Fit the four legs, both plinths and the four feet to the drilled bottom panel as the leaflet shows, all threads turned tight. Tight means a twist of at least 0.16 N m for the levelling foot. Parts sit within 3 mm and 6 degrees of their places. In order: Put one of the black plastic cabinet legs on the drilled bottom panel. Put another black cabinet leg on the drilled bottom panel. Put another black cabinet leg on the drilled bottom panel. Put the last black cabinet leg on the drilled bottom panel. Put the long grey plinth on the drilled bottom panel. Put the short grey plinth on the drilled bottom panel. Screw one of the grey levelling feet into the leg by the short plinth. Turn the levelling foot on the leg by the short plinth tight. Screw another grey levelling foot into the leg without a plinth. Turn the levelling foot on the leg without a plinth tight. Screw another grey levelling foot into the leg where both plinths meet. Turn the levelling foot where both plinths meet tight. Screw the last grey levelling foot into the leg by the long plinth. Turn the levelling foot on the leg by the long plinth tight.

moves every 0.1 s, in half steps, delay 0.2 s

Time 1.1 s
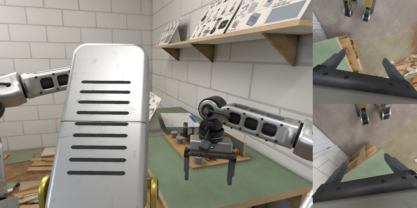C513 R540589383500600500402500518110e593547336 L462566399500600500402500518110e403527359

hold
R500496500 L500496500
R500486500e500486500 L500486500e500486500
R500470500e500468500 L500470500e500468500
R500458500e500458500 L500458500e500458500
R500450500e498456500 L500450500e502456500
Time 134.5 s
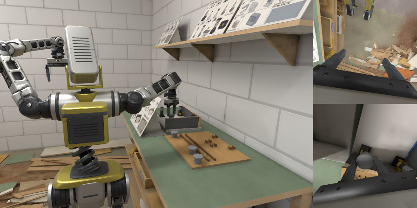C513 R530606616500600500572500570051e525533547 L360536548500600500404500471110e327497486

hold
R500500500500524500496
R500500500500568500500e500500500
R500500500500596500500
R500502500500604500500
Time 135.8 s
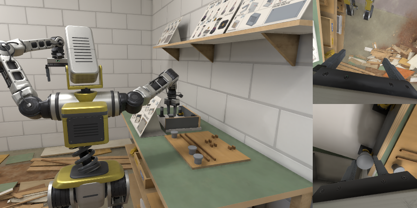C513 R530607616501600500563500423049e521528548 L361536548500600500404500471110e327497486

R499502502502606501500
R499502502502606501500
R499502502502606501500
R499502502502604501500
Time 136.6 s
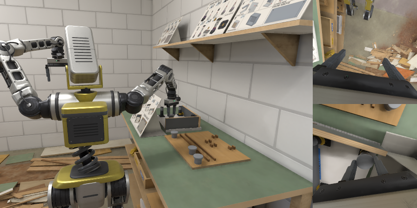C513 R530607616500600500421500439049e513523552 L360536548500600500404500471110e327497486

R501502498500586500500
R500502500500542500500
R500502500500514500500
hold
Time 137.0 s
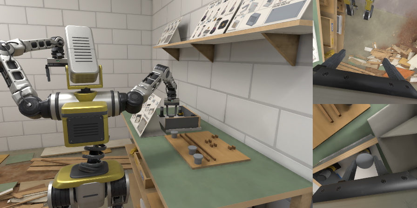C513 R530607616500600500400500510050e508522554 L360536548500600500404500471110e327497486

hold
R500500500500504500511
hold
hold
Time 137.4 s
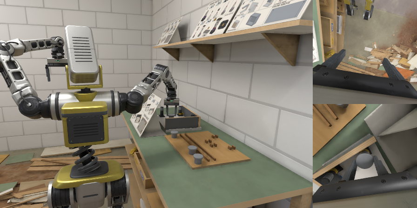C513 R530607616500600500401500512049e508522554 L360536548500600500404500471110e327497486

R500500500
R500484500500490500500
R500456500500472500500
R504432488500450500500
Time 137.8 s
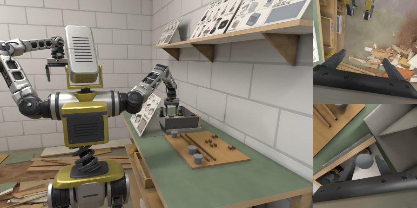C513 R530607616500600500401500512060e508522554 L360536548500600500404500471110e327497486

R510418467500432500500
R522432439500430500514
R529466412500442500500
R529492394498448499500e556468398
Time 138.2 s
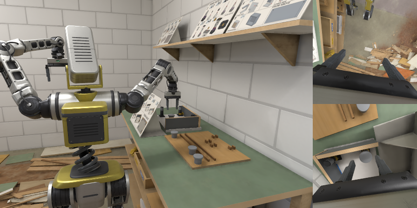C513 R531591611500600501404500471061e511515548 L360536548500600500404500471110e327497486

R521500389498444499500e558482390
R504502392498434499500
R484504391498424499500
R477524405498428499500e529500412
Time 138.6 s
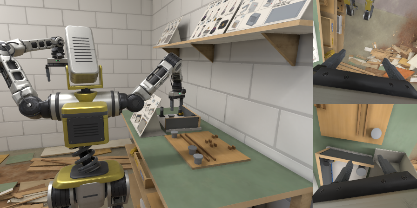C513 R537589589500600501426501433074e522507526 L361536548500600500404500471110e327497486

R479560431497446501500e538526448
R487586464497468501500e530532490
R494592486498486499500e520530522
R497576496
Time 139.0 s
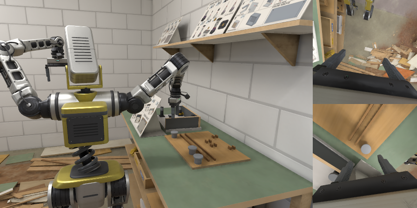C513 R532598571500600501465501406074e530508507 L361536548500600500404500471110e327497486

R500554500
R500532500
R500512500
hold
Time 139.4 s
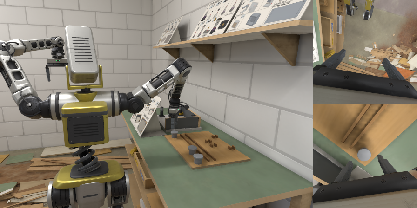C513 R532613570500600500468500405074e533513512 L361536548500600500404500471110e327497486

hold
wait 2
R504524502500498500500
R505546503
R504548502499498502500
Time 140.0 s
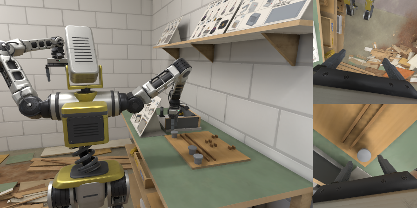C513 R532614570500600500468500405074e533514513 L360536548500600500404500471110e327497486

R502536501
R500520500
hold
hold
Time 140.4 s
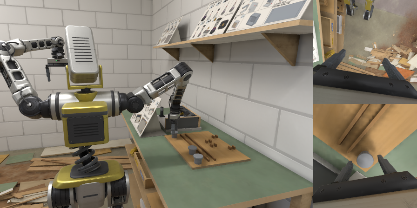C513 R532623570500600500469500405074e536519517 L361536548500600500404500471110e327497486

R500498500500500500495
hold
R500500500500500500495
hold
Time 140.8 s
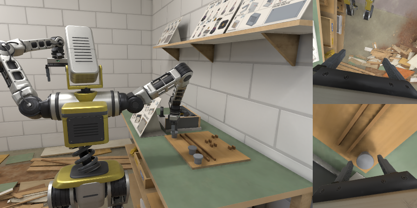C513 R532623570500600500469500405069e536520517 L360536548500600500404500471110e327497486

R500500500500500500495
hold
R500500500500500500495
hold
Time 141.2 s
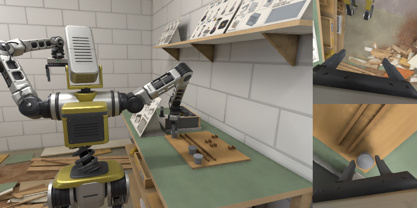C513 R532623570500600500469500405059e536520517 L360536548500600500404500471110e327497486

R500500500500500500495
hold
R500500500500500500495
hold
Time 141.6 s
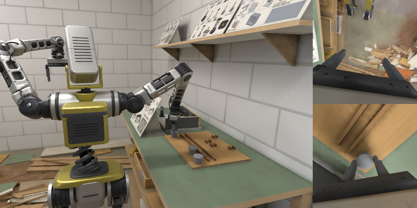C513 R532623570500600500469500405050e536520517 L360536548500600500404500471110e327497486

R500500500500500500495
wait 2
R500472500
R500438500
R498410499
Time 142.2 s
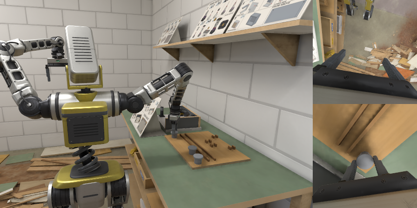C513 R532623570499600500469499405049e536520517 L361536548500600500404500471110e327497486

R498398499500498500500
R501394503500488500500
R501400507500474500500
R501428516500446500500
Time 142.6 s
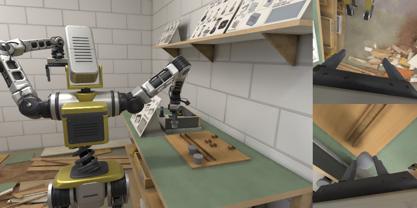C513 R532600570500600500473500404049e531509507 L360536548500600500404500471110e327497486

R503458524500422500500
R505480530500412500500
R503490529500410500500
R502496526501410498500
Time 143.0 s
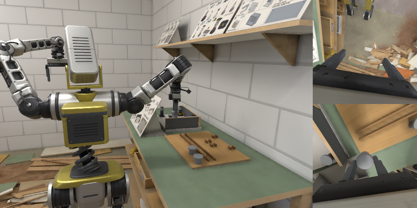C513 R533588574500600500517500401049e532510505 L360536548500600500404500471110e327497486

R504498527501412498500
R503500529500412500500
R503502529500410500500
R504502527500410500500
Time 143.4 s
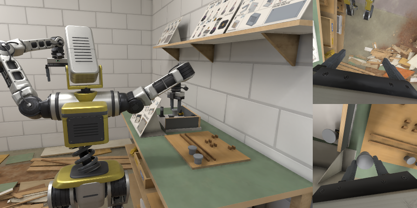C513 R534587581500600500581500441049e538520510 L360536548500600500404500471110e327497486

R504500527501410498500
R502502526501410498500
R502502528500410500500
R503500529500412500500
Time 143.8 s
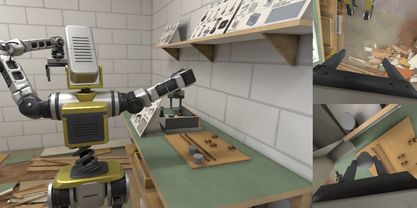C513 R534588587500600501600500506049e541528515 L360536548500600500404500471110e327497486

R504500527500412500500
R502502526501410498500
R503502529501410498500
R504500527500410500500
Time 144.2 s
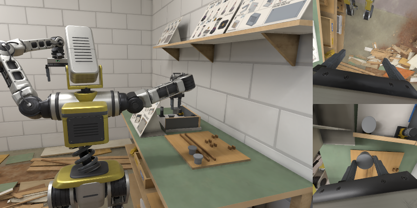C513 R535588592500600500579500561049e541533520 L361536548500600500404500471110e327497486

R502500526500410500500
R502500528500410500500
R503500529500410500500
R503500529500410500500
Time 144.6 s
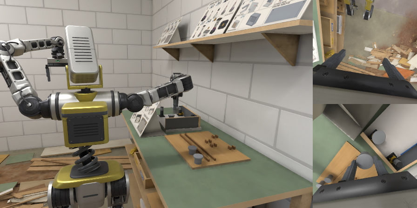C513 R536588598500600500522500598049e540535525 L361536548500600500404500471110e327497486

R504500527501410498500
R502500526501410498500
R502500526500410500500
R504500527500412500500
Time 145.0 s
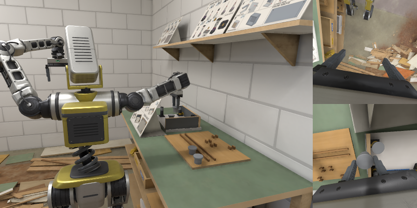C513 R537588604500600500455500589049e536532532 L360536548500600500404500471110e327497486

R504502527500418500500
R501502521500434500500
R502500514500454500500
R501498507502476501500
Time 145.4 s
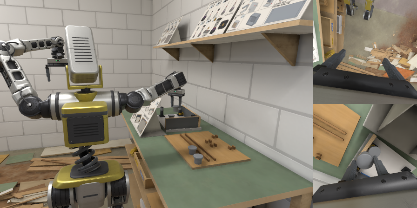C513 R537588610500600500411500545049e532531538 L361536548500600500404500471110e327497486

hold
hold
hold
R500502500498500499500 B501500500
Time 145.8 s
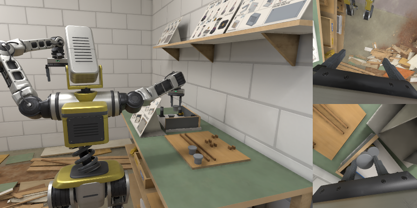C513 R537588612500600501405499531049e530531539 L361536548500600500404500471110e327497486

B506500500
R500500500 B516500500
B527500500
B538500500
B547500500
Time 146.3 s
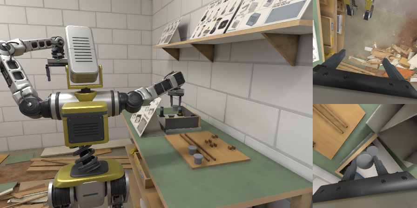C513 R537588614500600500405500531049e529531543 L360536551500600500404500471110e326497489

B554500499
B559500499
B563500499
B565500500
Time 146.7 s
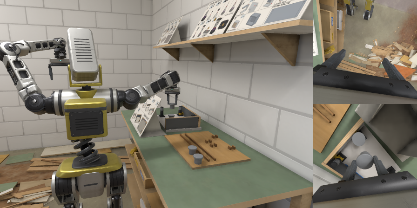C513 R531588633500600500405500531049e524531561 L354536570500600500404500471110e320497508

B564500500
B561500500
B557500499
B551500499
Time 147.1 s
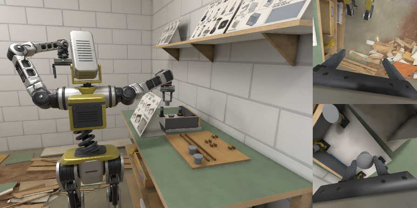C513 R523589661500600500405500531049e516531589 L346536598500600500404500471110e312497536

B543500500
R501498498 B533500500
B523500500
B512500500
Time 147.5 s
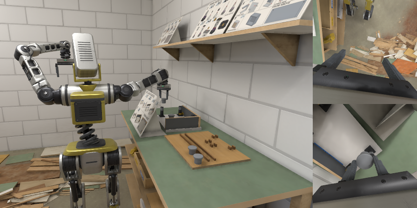C513 R516589685500600500405500531049e508531614 L339536622500600500404500471110e305497561

hold
hold
hold
hold
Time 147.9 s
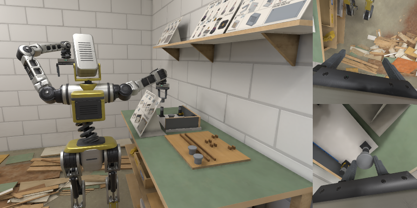C513 R515589689500600500405500531049e507531617 L338536626500600500404500471110e304497564

hold
R497516505
R495530509
R496536507
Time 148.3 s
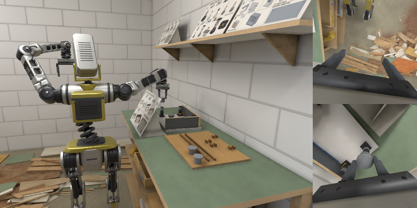C513 R515589689500600500405500531049e507532617 L338536626500600500404500472110e304497564

R498530504
R500518500
hold
hold
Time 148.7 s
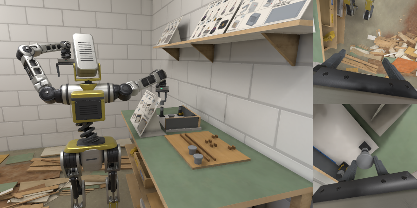C513 R514595690500600500405500531049e507533618 L338536626500600500404500471110e304497564

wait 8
R499500497
hold
hold
hold
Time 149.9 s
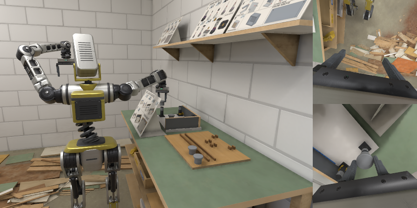C513 R514596690500600500405500531049e507534618 L338536626500600500404500471110e304497564

R498512499
R499524497
R499528497
R501526498
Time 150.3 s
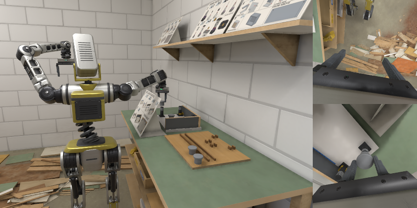C513 R514597689500600500405500531049e507534618 L338536626500600500404500471110e304497564

R500526500
R500526500
R500518500
hold
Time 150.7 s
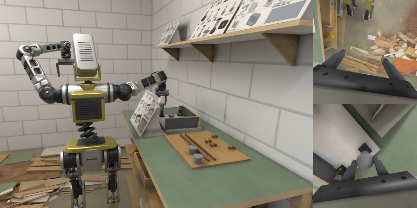C513 R514603689500600500405500531049e508536618 L338536626500600500404500471110e304497564

hold
hold
R498506499500546500500
R498506499500592500500
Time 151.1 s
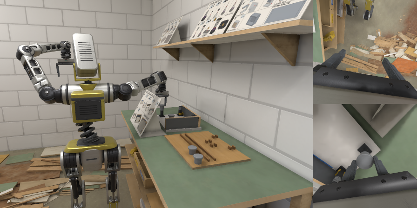C513 R514605689500600500405500531049e508536618 L338536626500600500404500472110e304497564

R498506499498608499500
R498506499499610502500
R501506498499612502500
R501506498500612500500
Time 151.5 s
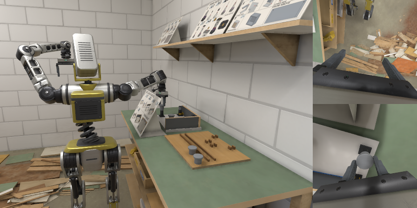C513 R514605689501600500443500582049e507535619 L338536626500600500404500471110e304497564

R501506498498612499500
R500506500498610499500e493496505
R501506498498610499500
R501506498500612500500
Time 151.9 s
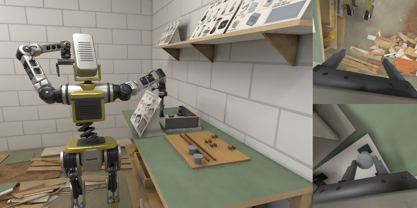C513 R514605689500600500523500597049e505532620 L338536626500600500404500471110e304497564

R499506497500612500500
R499506497500610500500
R501506498499610502500
R501506498499612502500
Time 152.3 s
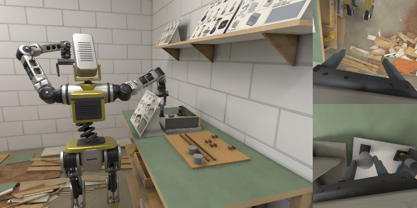C513 R514605689501600500588499548049e504530621 L338536626500600500404500471110e304497564

R499506497498612499500
R499506497498610499500
R499506497500610500500
R499506497500612500500
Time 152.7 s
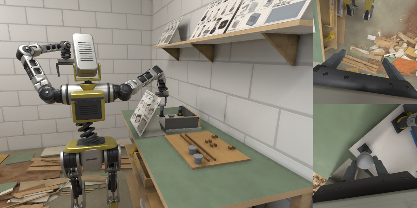C513 R514605689500600500594500467049e501527622 L338536626500600500404500471110e304497564

R499506497499612502500
R501506498497612501500
R499506497498612499500
R499506497498610499500
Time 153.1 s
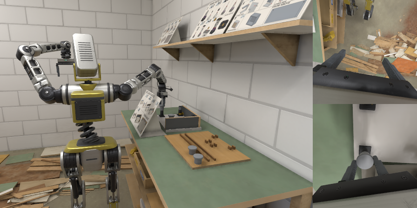C513 R514605689500600500539500408049e497524624 L338536626500600500404500472110e304497564

R499506497498610499500
R499506497498612499500
R499506497500612500500e487496509
R499506497500610500500e499500502
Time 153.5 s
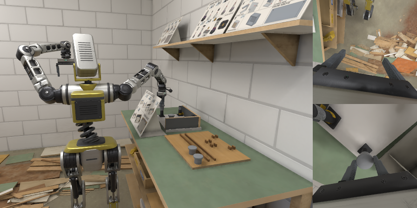C513 R514605689500600500457500410049e492522627 L338536626500600500404500472110e304497564

R499506497497610501500
R499506497497612501500
R499506497498612499500
R498506499498604499500
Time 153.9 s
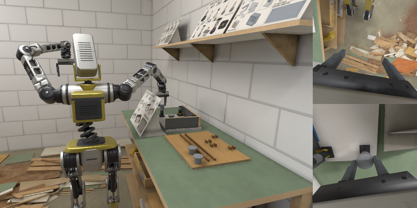C513 R514605689500600500404500471049e490521628 L338536626500600500404500472110e304497564

R498506499500564500500
R499506497500522500500
hold
R501506498497502501500
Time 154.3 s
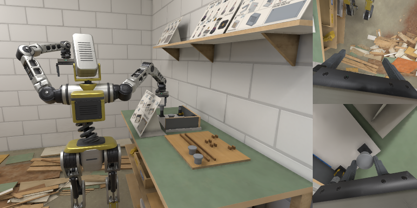C513 R514605689500600500405500530049e485520631 L338536626500600500404500472110e304497564

hold
hold
R499506497500500500510
hold
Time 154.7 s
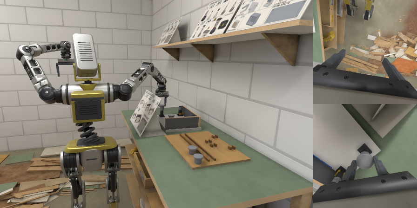C513 R514605689500600500405500531049e485520631 L338536626500600500404500472110e304497564

R500500500498492499500
R500498500500456500500
R500498500500416500500
R500500500499398502500
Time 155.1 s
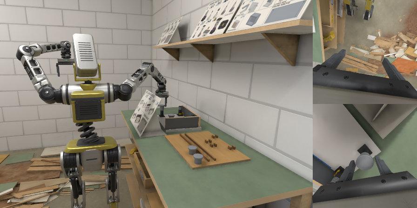C513 R514606689500600499403501524059e485520631 L338536626500600500404500471110e304497564

R499500502499394502500
R501500503500394500500
R500498500502394501500
R500500500502394501500
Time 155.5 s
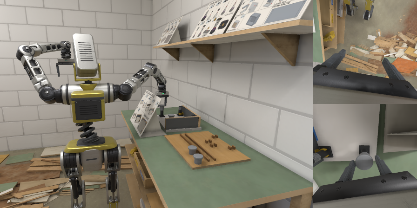C513 R514606689500600499419500441059e491522627 L338536626500600500404500471110e304497564

R500500500500396500500
R500500500500396500500
R500500500500394500500
R500500500500394500500
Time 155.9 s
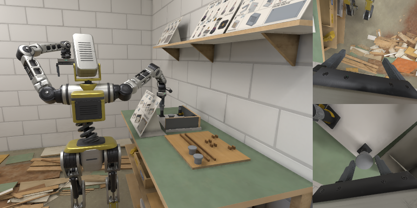C513 R514606689500600500477500403059e495523625 L338536626500600500404500472110e304497564

R500500500500396500500
R500500500500396500500
R500500500500394500500
R500500500499394502500
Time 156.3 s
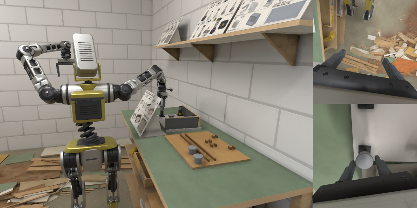C513 R514606689500600500554500416059e499526623 L338536626500600500404500472110e304497564

R500500500499394502500
R500500500502394501500
R500500500502394501500
R500500500500396500500
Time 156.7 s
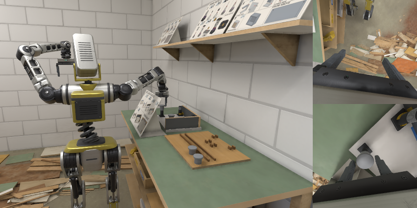C513 R514606689500600499598500482059e502529622 L338536626500600500404500471110e304497564

R500500500500396500500
R500500500500394500500
R500500500500402500495
R500500500499440502500
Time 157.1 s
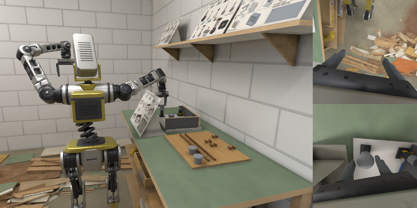C513 R514605689500600500581500558059e505532620 L338536626500600500404500471110e304497564

R500500500499478502495
hold
R500500500500500500495
hold
